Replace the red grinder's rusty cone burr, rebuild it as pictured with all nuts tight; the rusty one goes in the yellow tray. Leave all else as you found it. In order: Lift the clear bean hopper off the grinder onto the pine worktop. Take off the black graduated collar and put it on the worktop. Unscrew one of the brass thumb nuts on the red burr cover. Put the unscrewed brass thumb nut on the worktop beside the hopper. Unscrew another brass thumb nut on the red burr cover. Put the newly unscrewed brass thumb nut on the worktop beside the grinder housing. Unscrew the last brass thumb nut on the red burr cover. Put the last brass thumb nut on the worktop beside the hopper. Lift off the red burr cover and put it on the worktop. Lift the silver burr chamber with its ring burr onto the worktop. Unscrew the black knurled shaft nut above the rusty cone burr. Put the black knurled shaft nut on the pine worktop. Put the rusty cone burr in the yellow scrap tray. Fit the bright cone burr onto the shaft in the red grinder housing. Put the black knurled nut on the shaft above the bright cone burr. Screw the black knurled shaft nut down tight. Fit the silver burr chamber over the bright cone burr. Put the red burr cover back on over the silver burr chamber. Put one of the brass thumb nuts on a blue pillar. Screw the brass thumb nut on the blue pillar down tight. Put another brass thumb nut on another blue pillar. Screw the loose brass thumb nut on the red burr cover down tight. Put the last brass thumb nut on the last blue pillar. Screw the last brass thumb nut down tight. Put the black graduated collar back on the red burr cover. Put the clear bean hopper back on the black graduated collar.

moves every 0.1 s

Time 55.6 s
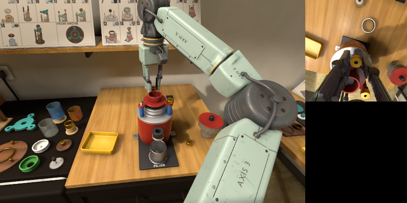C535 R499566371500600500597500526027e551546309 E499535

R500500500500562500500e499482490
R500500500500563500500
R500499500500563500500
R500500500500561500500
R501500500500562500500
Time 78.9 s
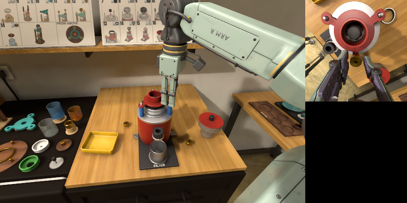C535 R513566351500600500547500588032e564532281 E499535

hold
R500500500500500500482
hold
hold
hold
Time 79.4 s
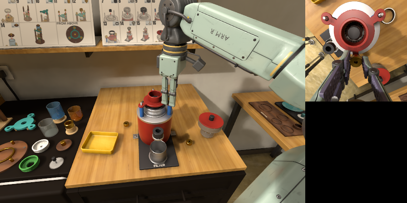C535 R513566351500600500547500588024e564532281 E499535

hold
hold
hold
hold
hold
hold
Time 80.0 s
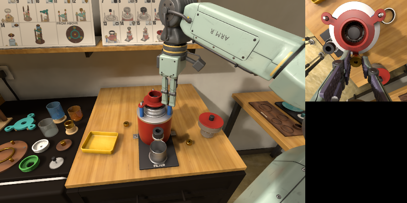C535 R513566351500600500547500588023e564532281 E499535

R500500500500475500500
R500500500500450500500e507523517
R500499500500439500500
R500499500500438500500
R500499500500438500500e502514510
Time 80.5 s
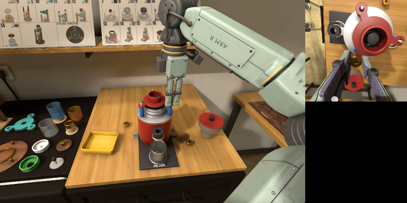C535 R513567351500600500469500595023e567542288 E499535

R500499500500439500500e500503502
R500499500500439500500e500500500
R501499500500439500500e500500499
R501499500500439500500e500497497
R501499500500439500500e500502501
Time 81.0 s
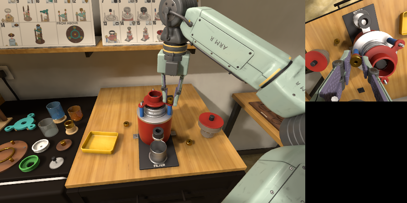C535 R513566351500600500401500513023e567543288 E499535

R501499500500440500500e500501502
R501499500500439500500e500499500
R501499501500439500500e500499500
R501499501500439500500e499499500
R501499501500438500500e499497498
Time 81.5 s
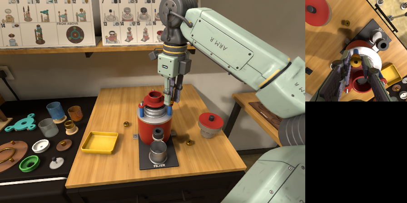C535 R513567351500600500445500417023e567543289 E499535

R501499501500442500500e500501501
R501499501500458500500
R501499501500480500510e499499500
R501499501500515500507
R500499501500545500500
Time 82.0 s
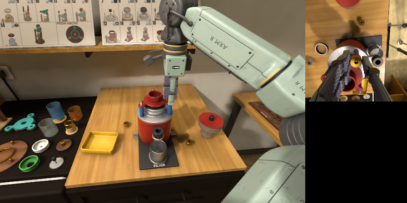C535 R514566351500600500492500400028e567542288 E499535

R499500500500559500500
R500501500500562500500e496479485
R501500500500562500500e497487490
R500500500500560500500e499497497
R500500500500561500500e501503501
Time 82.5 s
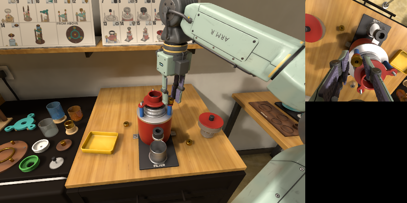C535 R514566351500600500407500462030e565534282 E499535

R500500500500561500500e502504502
R500500500500562500500e500499499
R500500500500562500500e499497498
R500500500500561500500e500499500
R500500500500562500500e501503502
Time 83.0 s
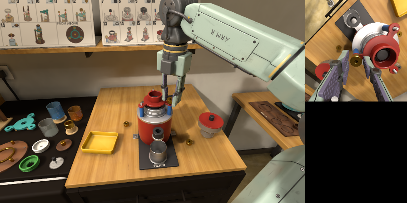C535 R514566351500600500425500566030e565534282 E499535

R500500500500562500500e500500500
R500500500500561500500e499499500
R500500500500560500500e499497498
R500500500500558500484e498495498
R500500500500542500500
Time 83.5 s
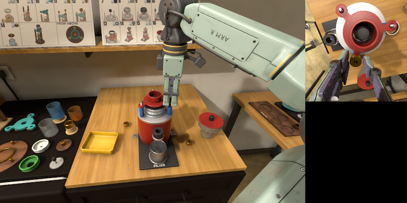C535 R514566351500600500526500596029e565533282 E499535

R500500500500523500500
R500500500500510500500
hold
hold
R500500500500475500500
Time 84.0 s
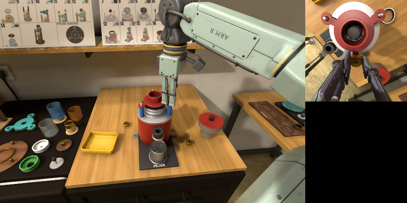C535 R513566351500600500547500588023e564531280 E499535

R500500500500450500500e507524517
R500500500500439500500
R500500500500439500500
R500500500500438500500e503516511
R500500500500438500500e501508506
